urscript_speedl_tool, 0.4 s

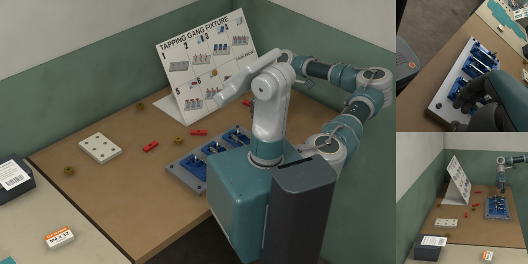R 218 1087 1393, -4 100 -3, -70 -5 -71, 16, tips 15 31 124, 24 62 125, 6 63 125, -10 40 66, -21 39 60. Base. Camera 1159, 0 62 78, 100 0 0

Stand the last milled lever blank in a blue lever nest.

speedl(in_tool([0.009, -0.103, 0.060, 0.00, -0.02, 0.02]), a=5)
rq_move(212)
set_thumb([0.000, 0.000, 0.000])
set_index([0.000, 0.000, 0.000])
set_middle([0.000, 0.000, 0.000])
set_ring([0.000, 0.000, 0.000])
set_little([0.000, 0.000, 0.000])
set_base([0.000, 0.000, 0.000])
